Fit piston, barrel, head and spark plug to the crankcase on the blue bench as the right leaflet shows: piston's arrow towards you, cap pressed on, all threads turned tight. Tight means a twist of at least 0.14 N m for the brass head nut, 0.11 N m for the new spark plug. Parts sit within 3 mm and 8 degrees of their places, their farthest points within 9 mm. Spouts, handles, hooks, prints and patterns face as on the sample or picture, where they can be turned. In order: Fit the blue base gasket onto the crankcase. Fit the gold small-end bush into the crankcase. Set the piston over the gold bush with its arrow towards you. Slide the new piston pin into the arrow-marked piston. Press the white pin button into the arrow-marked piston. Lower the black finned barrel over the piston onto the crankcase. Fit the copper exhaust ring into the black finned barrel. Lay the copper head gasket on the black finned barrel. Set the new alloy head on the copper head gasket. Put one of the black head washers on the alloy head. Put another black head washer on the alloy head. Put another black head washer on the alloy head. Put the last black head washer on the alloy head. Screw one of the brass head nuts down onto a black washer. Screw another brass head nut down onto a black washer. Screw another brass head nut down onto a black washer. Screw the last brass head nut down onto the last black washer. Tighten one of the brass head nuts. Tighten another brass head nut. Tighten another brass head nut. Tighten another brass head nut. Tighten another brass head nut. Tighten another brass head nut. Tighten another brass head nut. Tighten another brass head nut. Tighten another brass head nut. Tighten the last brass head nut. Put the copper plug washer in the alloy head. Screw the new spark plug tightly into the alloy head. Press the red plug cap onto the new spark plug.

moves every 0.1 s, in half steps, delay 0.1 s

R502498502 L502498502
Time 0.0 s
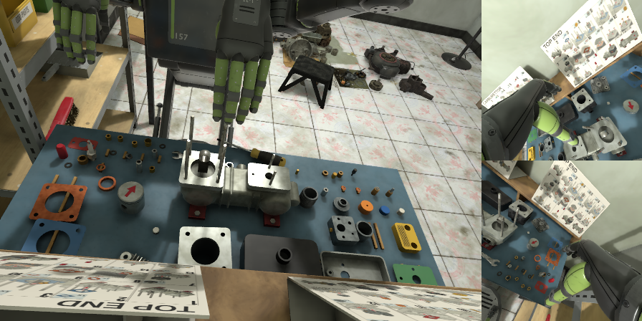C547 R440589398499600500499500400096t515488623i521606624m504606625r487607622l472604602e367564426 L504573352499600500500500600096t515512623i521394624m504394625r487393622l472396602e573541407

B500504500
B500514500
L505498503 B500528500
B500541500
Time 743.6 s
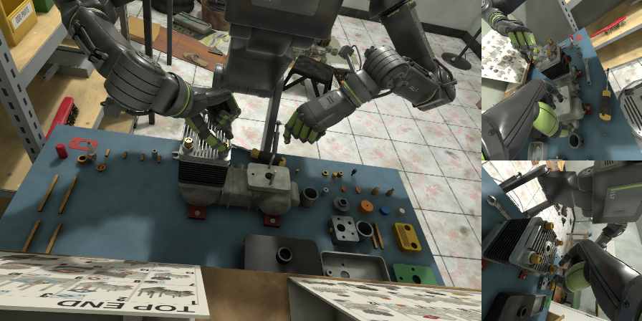C547 R509606358564575482527500596011t515528624i515566626m506544574r490540566l478539560e435575404 L555620380500600501595499531039t515490624i515416625m507457574r490460566l479461560e640598419

R500510502
hold
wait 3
R498498502
R498496502
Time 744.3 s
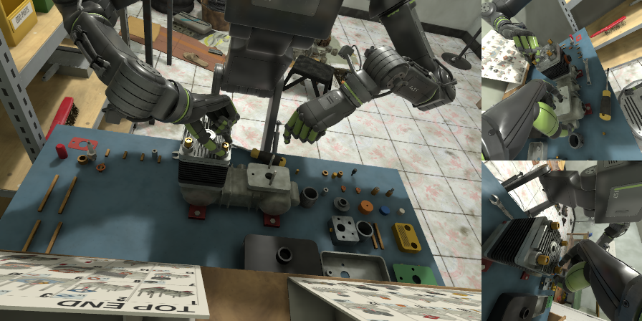C547 R509608358564575482527500596011t515528624i515566626m506544574r490540566l478539560e435576404 L555620380500600501595499531039t515490624i515416625m507457574r490460566l479461560e640598419

hold
hold
hold
Rt501505500i501494500
R502500502
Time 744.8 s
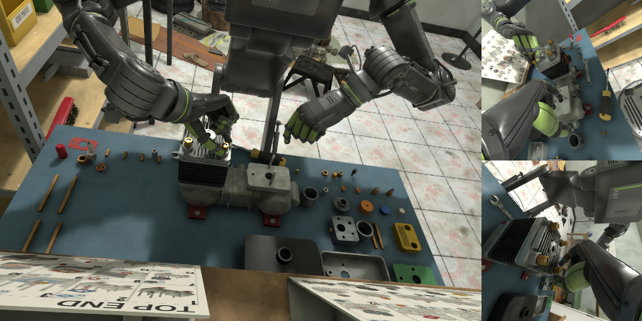C547 R508608358564575482527500596011t515529624i515565626m506544574r490540566l478539560e435576404 L555620380500600501595499531039t515490624i515416625m507457574r490460566l479461560e640598419

Rt500504500i501494500
Rt500504500i501494500
Rt500504500i501494500
Rt500500499i500497499
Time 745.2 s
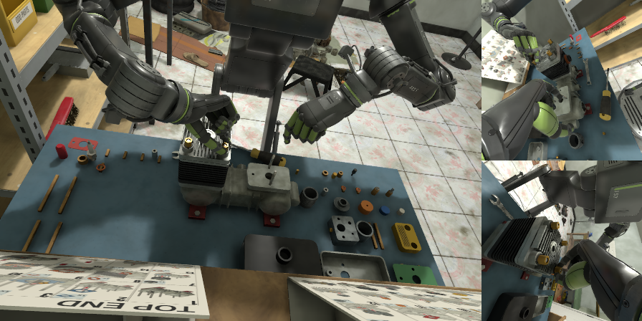C547 R509608358564575482527500596001t515535624i516557626m506544574r490540566l478539560e435576404 L555620380500600501595499531039t515490624i515416625m507457574r490460566l479461560e640598419

Rt502524490i504475488m500500498r500500498l501500499
Rt506543474i509457470m500500497r500500497l501500497
Rt510553459i514449452m500500497
Ri513450453m500500497r500500497l500500497
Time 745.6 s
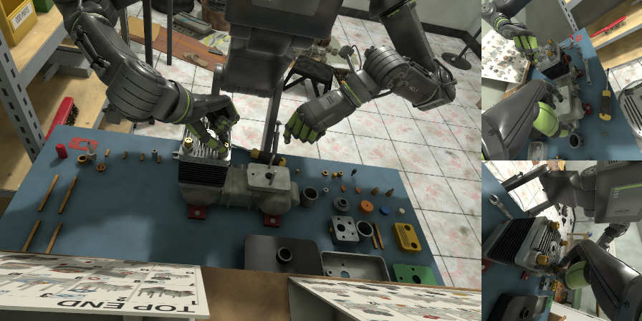C547 R509608358564575482527500596000t516539623i517554625m506544572r490540564l479539558e436576404 L556620380500600501595499531039t515490624i515416625m507457574r490460566l479461560e640598419

Rt510550461m500500497r500500497
R502496508500502500500t509547463i515446452m500500497l501500498
R502496512500516500500t508544465i515445451m500500497r500501497l501501498
R503496514500530500500
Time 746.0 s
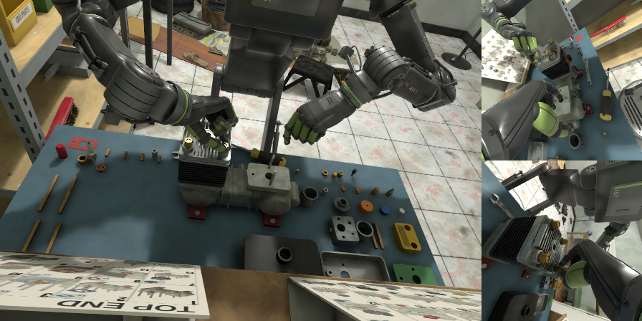C547 R508609357562575479532500595000t516543622i516558625m506544568r490541560l479540555e434576405 L555620380500600501595499531039t515490624i515416625m507457574r490460566l479461560e640598420

R503496514500536500500i515444450m500500497r500501497l500500498e464498534
R505496513500534500500m500500497l500500498
R504496511500522500500
Ri515446452m500501498r500501498l500501499
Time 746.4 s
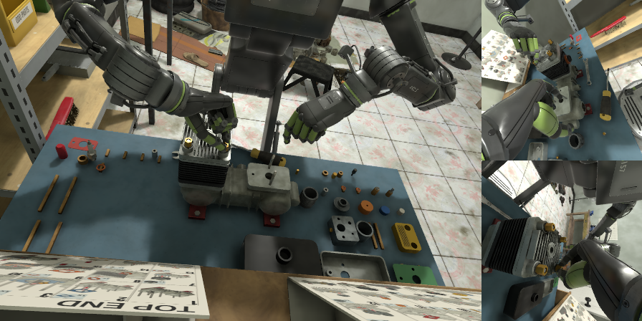C547 R508609357556575465553500585000t513543621i516557624m506544565r490542557l479540552e428576411 L555620380500600501595499531039t515490624i515416625m507457574r490460566l479461560e640598420

hold
hold
Rt506526486i507466482
Rt500501500i500499500m500499501r500500501
Rt500499500i500502500
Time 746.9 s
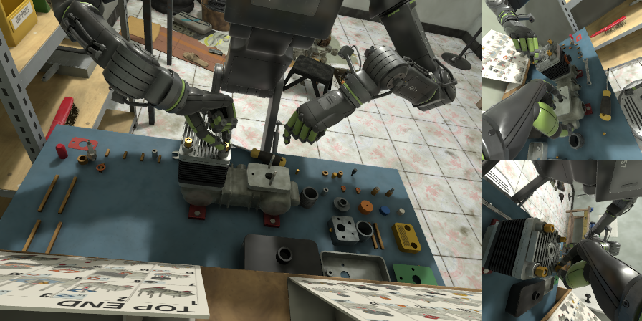C547 R509609358556575465553499585000t513540622i516557625m506545563r490543556l479541552e427576412 L555620380500600501595499531039t515490624i515416625m507457574r490460566l479461560e640598420

Rt500499499i499506500
hold
R502498502500498500500
R500496502500488500500t501503498i500498500
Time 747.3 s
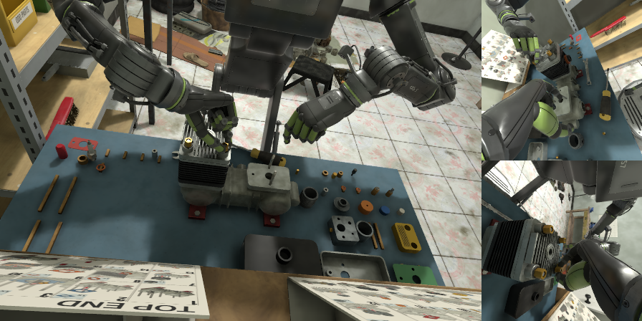C547 R509608358556575465553500585002t513536623i516562625m506544564r490542557l479541552e427576412 L555620380500600501595499531039t515490624i515416625m507457574r490460566l479461560e640598420

R498494502500478500500
R496494503500474500500t501504498
R496496503500474500500
R498496502500484500500t500505498
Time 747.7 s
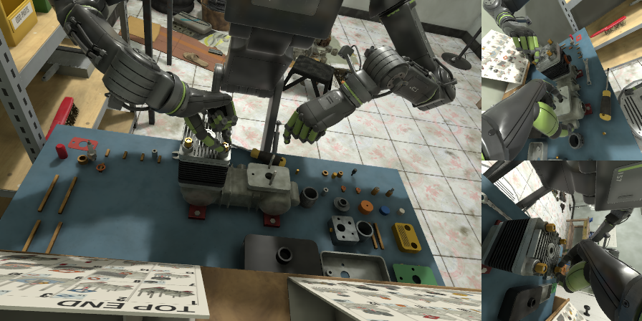C547 R508608358561575475539499592002t513535622i516561625m506544564r490542557l479541552e432576407 L555620380500600501595499531039t515490624i515416625m507457574r490460566l479461560e640598420

Rt501506498
Rt501507497
Rt501508497
Rt503507499i501491498m500500510r500498509l500498507
R503502504t505527489i506469485m500500507r500498507l500499506
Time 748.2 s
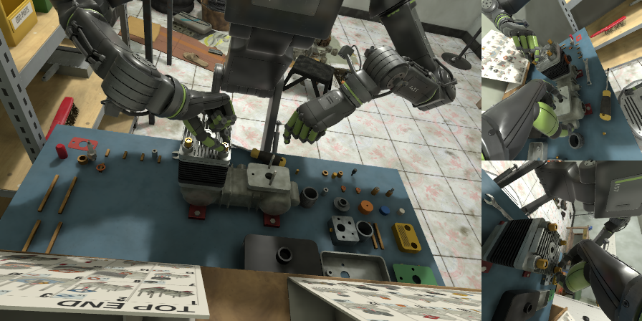C547 R508608358562575477535499594001t513536621i516561625m506544565r490542557l479541552e433576406 L555620380500600501595499531039t515490624i515416625m507457574r490460566l479461560e640598420

R505504503t509544472i511455466m500500502r500500502l500500502
R504504501t510549463i512453459m500500497r500500497l500500498
Rt510551462i512453460m500500497r500500497l501500498
Rt510549463m500500497r500500497l501501498
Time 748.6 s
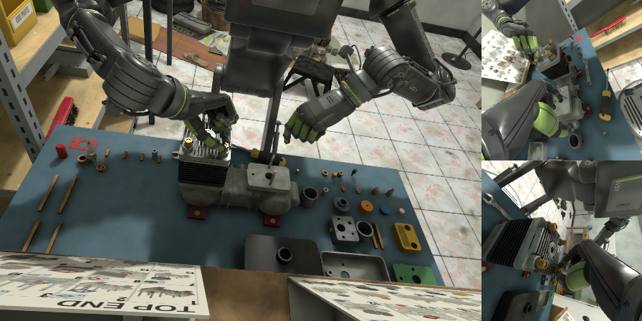C547 R508608358562575477535500594000t514537622i516558624m506544569r490541562l479540556e433576406 L555620381500600501595499531039t515490624i515416625m507457574r490460566l479461560e640598420

Rt510546465i513449459m500500497l501501498
Rt510544466m500500497r500501497l500500498
Rt510544467i514447458m500500497l500500498
hold
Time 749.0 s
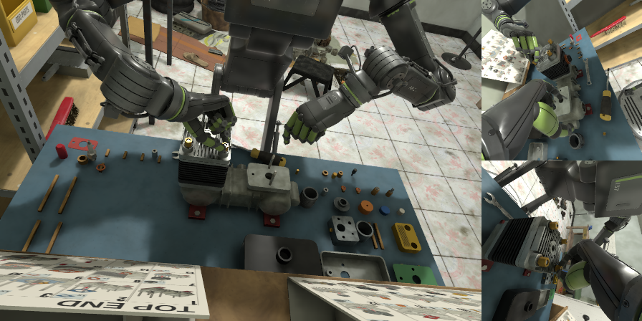C547 R508608357562575477535499594000t514541621i516561624m507544565r490541558l479540553e433576406 L555620380500600501595499531039t515490624i515416625m507457574r490460566l479461560e640598420

Rt510544466m500501498r499501498l500501499
R506502511500514500500
R507502513500530500500
R509502513498536502500
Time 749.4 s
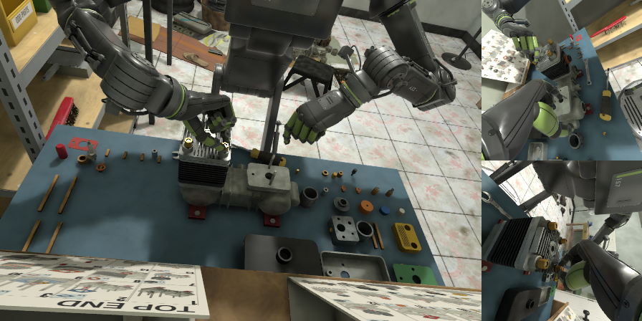C547 R508608357559575470545499589000t513540621i516561623m507545563r490542556l478541552e430577409 L555620380500600501595499531039t515490624i515416625m507457574r490460566l479461560e640598420

R509502513500536502500e469496531
R508502511500538500500i513449460r500501499l500501499
R510502510500536500500
R507504505500522500500t514539469i512452462
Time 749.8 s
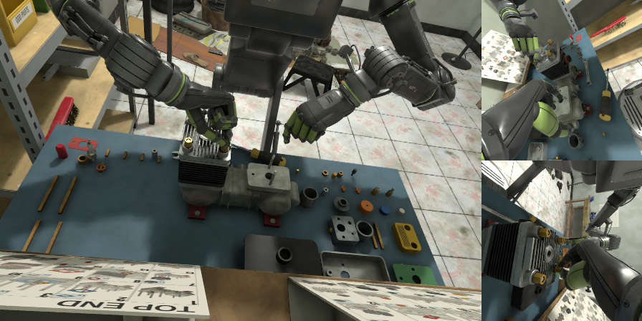C547 R508608358550575457565500576000t509546619i517558622m507545563r490543556l478542551e424576414 L555620381500600501595499531039t515490624i515416625m507457574r490460566l479461560e640598420

hold
hold
hold
R502496502t512534478i508462476
R500490502t504512495i502485495
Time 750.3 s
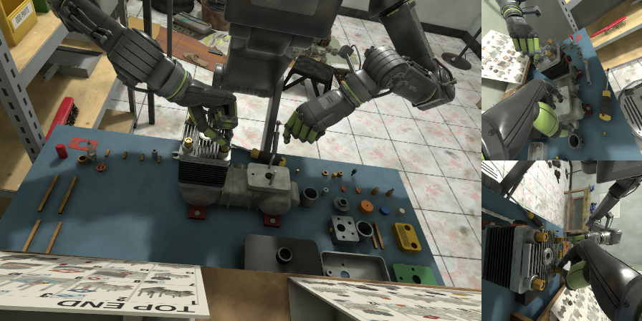C547 R508608359547575454570500571000t508546619i517556622m507545563r490543556l478542551e422576417 L555620380500600501595499531039t515490624i515416625m507457574r490460566l479461560e640598419

R500484502t500499500i500501500
R500480498t500499499i500504500
R500482498
R502494500t500495501i500503501m500500501r500499501l500500501
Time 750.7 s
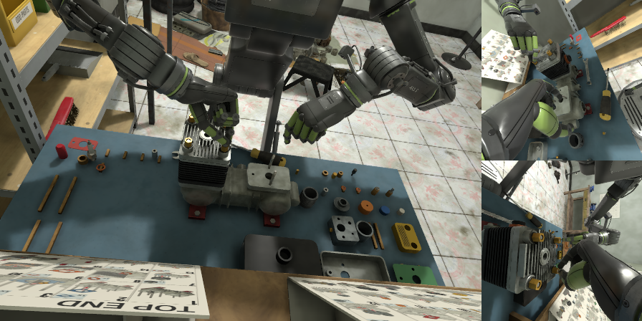C547 R509606359547576454570500572000t508544619i517558622m507545563r490543556l478542551e422575417 L556620380500600501595499531039t515490624i515416625m507457574r490460566l479461560e640598419

Rt503490503i499503501m500499505r500498504l500498504
R502500502t505489504i499503502m500498507l500499503
Rt505491503i499503502m500500504r500499506l501499504
Rt503495502m500500506r500499505l500500503
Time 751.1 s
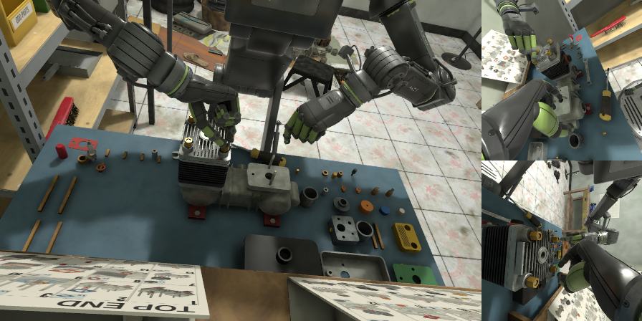C547 R509606358547576454570500572004t512534622i516562624m507543568r490541559l478541554e423575416 L555620380500600501595499531039t515490624i515416625m507457574r490460566l479461560e640598419

Ri499501501r500499504l501498504
Rt501499501m499500504r500500502
Rt501498501i500502500r500500502l501499503
Ri500502500m500500501
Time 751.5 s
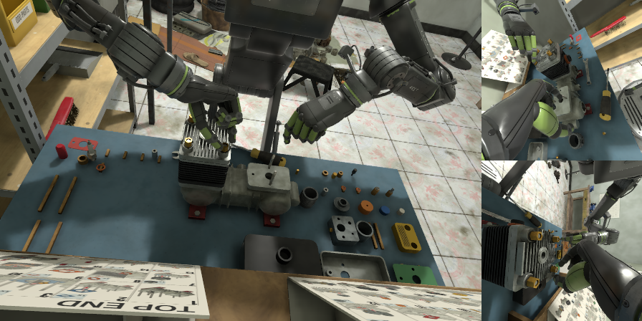C547 R509606358547575454570500572010t515529624i515565625m506543573r490540565l479539559e423575416 L555620380500600501595499531039t515490624i515416625m507457574r490460566l479461560e640598419

hold
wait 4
R498500502497492494500
R498504500494484489500
R498506500493480487500
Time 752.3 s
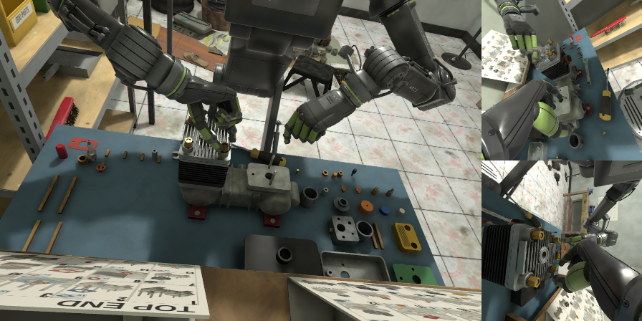C547 R509606358551573455567499574011t515528625i515565625m507543574r490540566l479539560e423576417 L555620380500600501595499531039t515490624i515416625m507457574r490460566l479461560e640598419

R496504501493478485500
R496506501495478485500
R498506500493480487500
R498506500493480487500
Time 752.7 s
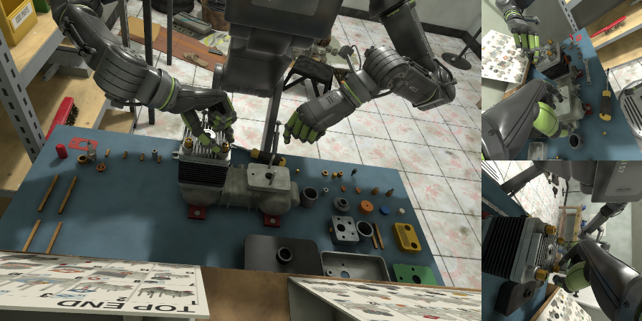C547 R508608358567564462552496585011t515528625i515565626m507543574r490540566l479539560e425580416 L555620380500600501595499531039t515490624i515416625m507457574r490460566l479461560e640598419

R498504500493480487500
R498506500493480487500e517508484
R500506500493480487500
R500502500496488493500
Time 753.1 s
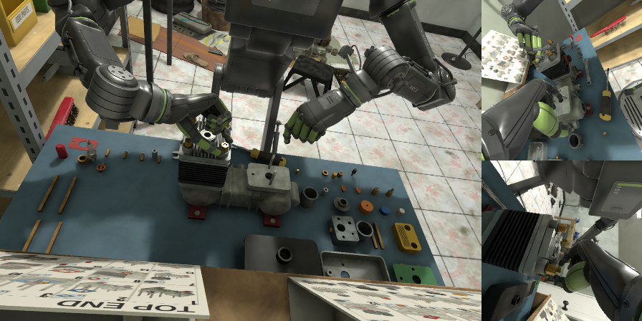C547 R508608358578555470539495592011t515528625i515565626m507543574r490540566l479539560e428582414 L555620380500600501595499531039t515490624i515416625m507457574r490460566l479461560e640598419

hold
hold
hold
Rt500506500i500495500
R502498502
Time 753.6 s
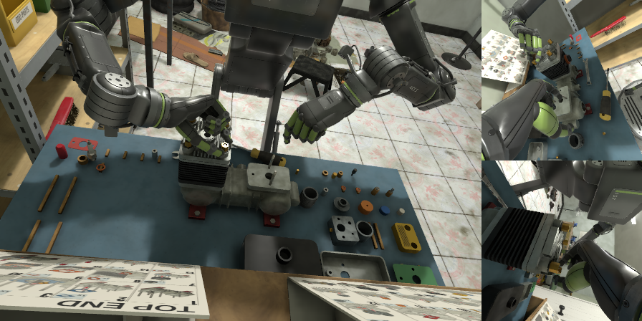C547 R508609358580554472536495593009t515530625i515565626m507543574r490540566l479539560e429583413 L555620380500600501595499531039t515490624i515416625m507457574r490460566l479461560e640598420

Rt500506500i500494500
Rt500506500i501494500
Rt500506500i501494500
Rt501512495i502487495l500500499
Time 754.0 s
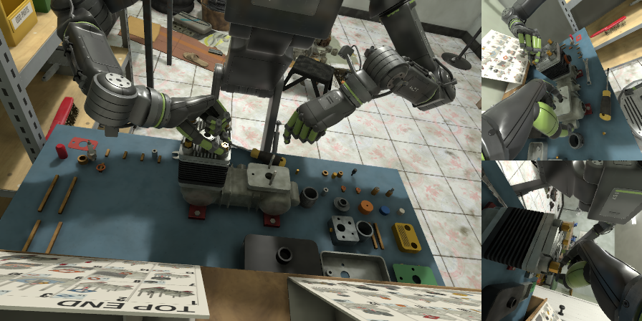C547 R508609358580554472536495593002t515535625i516560626m507543574r490540566l479539560e429583413 L555620380500600501595499531039t515490624i515416625m507457574r490460566l479461560e640598420

Rt505535481i507466480m500500497r500501498l500500498
R502498502t509551463i512452461r500500497l501500497
Rt510554457i513450456m500500497r500500497
Rt510554457i513450455m500500497r500500497l501501497
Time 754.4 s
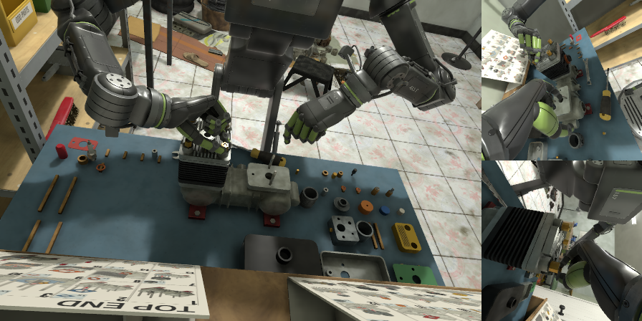C547 R508609357579554472536495593000t515539623i516559625m507543571r490540563l479539557e430583413 L556620380500600501595499531039t515490624i515416625m507457574r490460566l479461560e640598420

Rt510551460i514447455m500500497r500500497
R502494510500502500500t510548462i514445454m500500497r500500497l500500498
R503494514500516500500t510547463m500500497r500501497l500500498
R505494515500530500500
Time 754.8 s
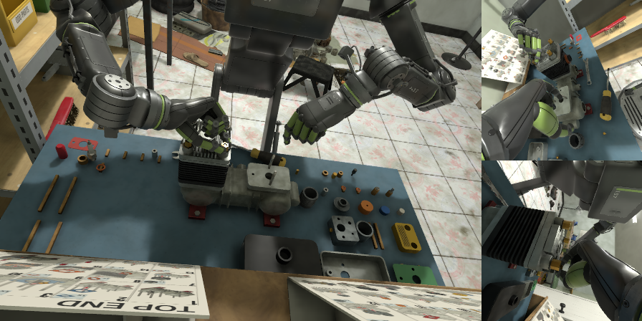C547 R508609357578554468542495591000t515541622i516562624m507544567r490540559l479540554e428583415 L555620380500600501595499531039t515490624i515416625m507457574r490460566l479461560e640598420

R505494515500538500500m500500497r500501497l500501498
R505494515500536500500
R505494513500522498500
Ri514445455m500501498r500501499l500501499
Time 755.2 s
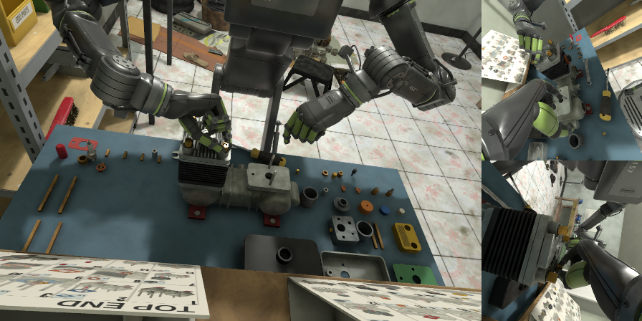C547 R508609357568554450562495578000t514541622i516561624m507544564r490541557l478541552e422583423 L555620380500600501595499531039t515490624i515416625m507457574r490460566l479461560e640598420

hold
R504494509500500500500
hold
R504494511500502500500
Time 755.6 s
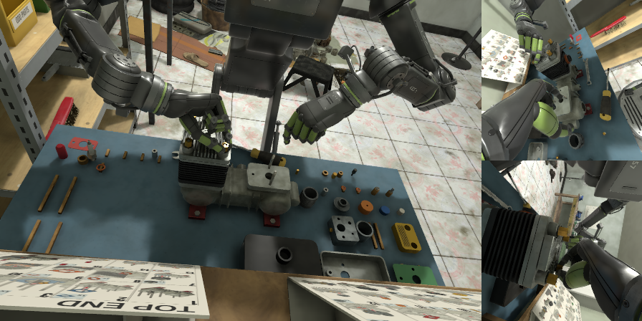C547 R508609357568554450562495578000t515541622i516562624m507545563r490542556l478541551e421583423 L555620380500600501595499531039t515490624i515416625m507457574r490460566l479461560e640598420

R505494513500516500500e485490517
R507496515500530500500e475484529
R505496513500522500500e484490522
R504494511500508500500
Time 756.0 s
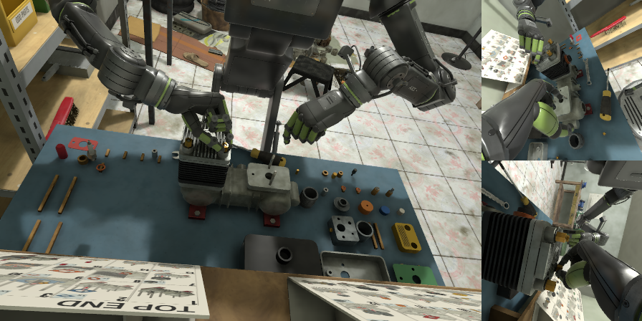C547 R508609358559554440573495568000t514541622i516561624m507545563r490542556l478541551e418581427 L555620380500600501595499531039t515490624i515416625m507457574r490460566l479461560e640598420

hold
hold
Rt508540475i510454471r500501500
Rt503515494i503482494
Rt500499500i500501500r500499500
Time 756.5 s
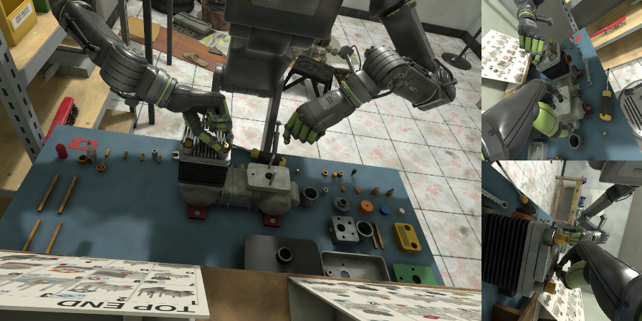C547 R508609358559554440574494567000t514540623i516561624m507545563r490542556l478541551e418581427 L555620380500600501595499531039t515490624i515416625m507457574r490460566l479461560e640598420

Ri500503500r500499500
hold
R501496504500498502500
R502494502509490513500t502499500i499500501m499499511r500498510l501498508
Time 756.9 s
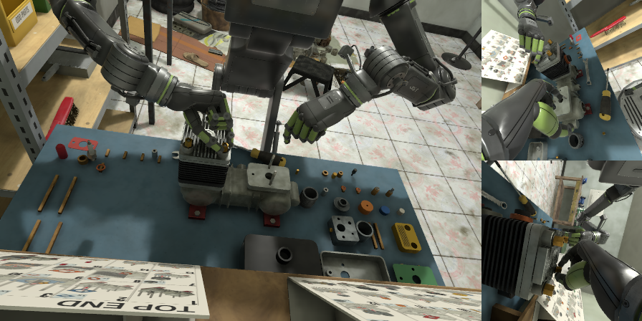C547 R509609358559554440574495567003t513536624i516562624m507545563r490542556l478541551e418581428 L555620381500600501595499531039t515490624i515416625m507457574r490460566l479461560e640598420

R504492499519480523500t502499501m499499512
R504492497520476531500i499503501
R504492497518478531500t501498500i500499500m500500502
R502494500512486520500t500497500m500500501
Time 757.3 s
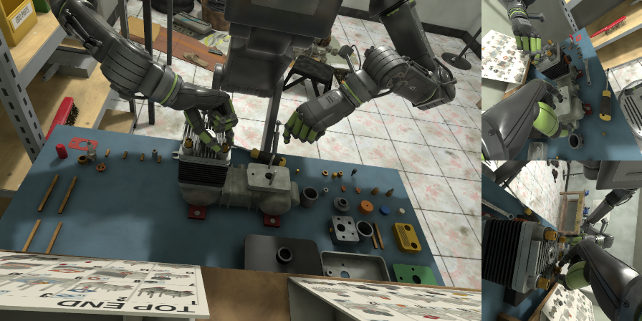C547 R509608358555571456564499577005t515534625i515564625m506543574r491540566l479539559e424577416 L555620380500600501595499531039t515490624i515416625m507457574r490460566l479461560e640598420

Ri500498500
Rt500499500
hold
Rt500502500
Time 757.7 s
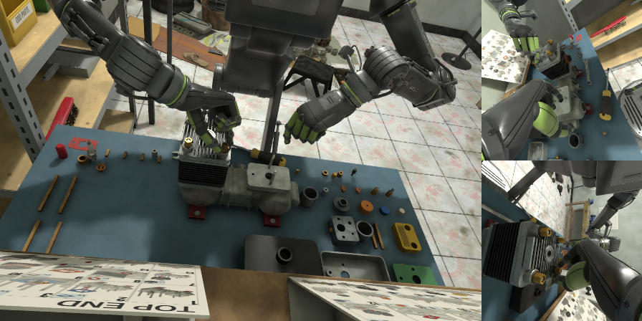C547 R509608359552575461560500580006t515531625i516562625m506543575r490540566l479539559e425576414 L555620380500600501595499531039t515490624i515416625m507457574r490460566l479461560e640598420

R502496502t501508498i501493498m500500499r500501499
R502494502t500501500i500499500m500501500r499500500
Rt501509497i501492497m500500498r500500499l500500499
Rt501516495i502486495m500500497r500500497l500500497
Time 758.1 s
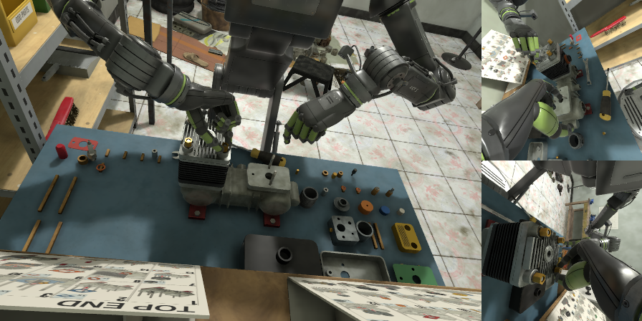C547 R509608359552575461561500580003t516534624i516560625m506543574r490540566l479539559e425576414 L555620380500600501595499531039t515490624i515416625m507457574r490460566l479461560e640598420

Rt501518493i502484494
Rt501518493i503484494m500500497r500500497l501500497
Rt501517494i503485495m500500497r500500497
Rt501515495i502487495m500500497l501501498
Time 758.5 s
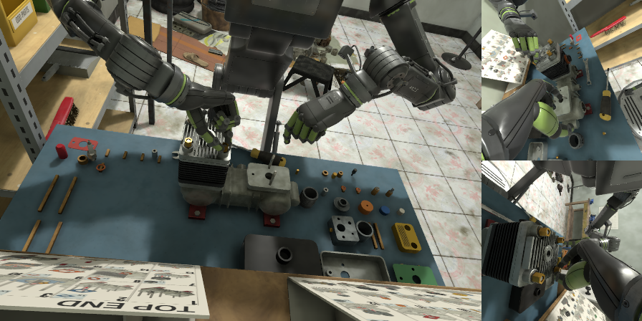C547 R509608358552575460561500580000t516536624i516558624m506544571r490540563l479539556e425576414 L555620380500600501595499531039t515490624i515416625m507457574r490460566l479461560e640598420

Rt501513496i502489496m500500497r500500497l500500498
Rt500509497i501492497m500500497l500500498
R500498502t502523490i504480491m500500497r500501498l500501498
R502502500t506541476i508463476m500501498l500501499
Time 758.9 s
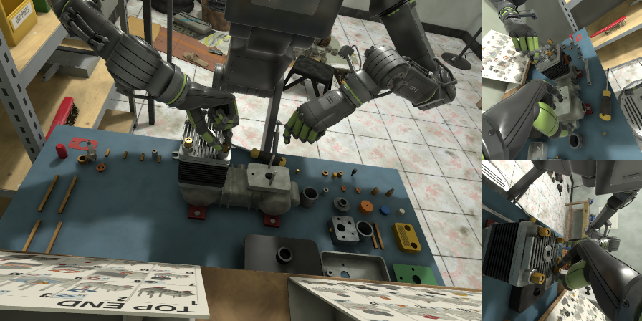C547 R509608358553575460561499580000t516536624i521557625m506544566r491540559l479540553e425576414 L555620380500600501595499531039t515490624i515416625m507457574r490460566l479461560e640598420

R504504499t509551460i506453459
Rt511545464i502458463m500501498r499501499l500501499
Rt514545464i508456461
R509502496r500501498
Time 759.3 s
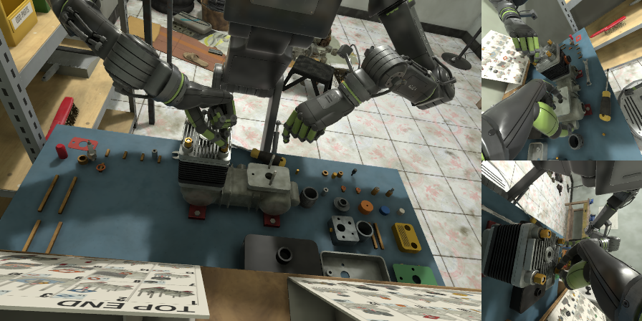C547 R508608359552576461561499580000t509544620i518554623m506545564r490541558l479541552e425576414 L555620381501600501595499531039t515490624i515416625m507457574r490460566l479461560e640598420

Rm500500499
hold
hold
hold
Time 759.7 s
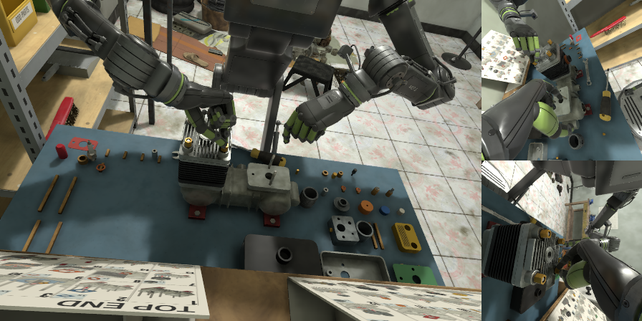C547 R508608359552576461561499580000t508545620i518555623m506545563r490542556l479542551e425576414 L555620381500600501595499531039t515490624i515416625m507457574r490460566l479461560e640598420

R511502496498508500500
R514502497498522500500
R514502497496530499500
R511502496496534499500
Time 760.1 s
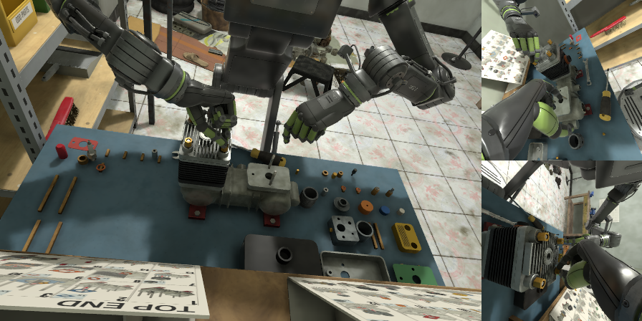C547 R508608359546576454571499571000t507544620i518554622m506545563r490542556l479542551e422576417 L555620381500600501595499531039t515490624i515416625m507457574r490460566l479461560e640598420

R511502494498536500500
R511500494498536500500e483484516
R509500492498526498500i509458464r499501499e488488511
R506500489498512498500t517539467
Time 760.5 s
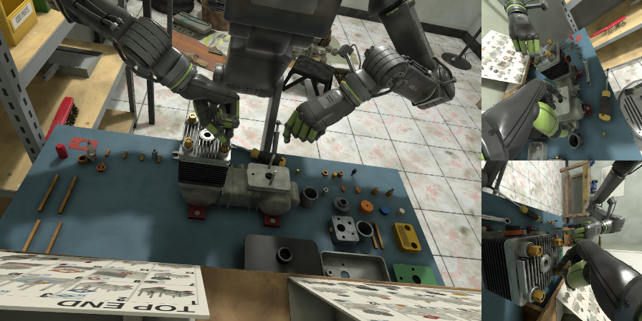C547 R509608360534576445585499553000t508552617i518552621m506545563r490542556l479542551e419573421 L555620381500600501595499531039t515490624i515416625m507457574r490460566l479461560e640598420

Rt515534471i509459465
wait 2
R503496495t514531476i507461470m500499501r500500501
R502490502t510514492i503478488m500499505r500499504l501499503
R502482500t507487505i499503501m500499508r500498508l501497505
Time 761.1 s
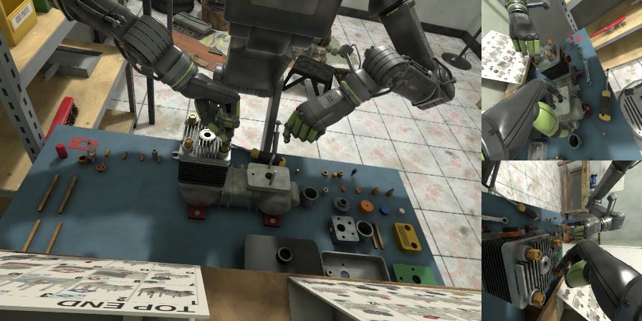C547 R509608360534576445586499551000t508551617i518551622m506545563r490543556l478542551e418573422 L555620381500600501595499531039t515490624i515416625m507457574r490460566l479461560e640598419

R501478496t507479506i498515504m500499509r500499506l500499504
R498480492t506478506i497518505m500499507r500500502l500499502
R499492496t503487504i497511503m500500502r500500502l500500502
R501496496t500496501i498502500m500500502
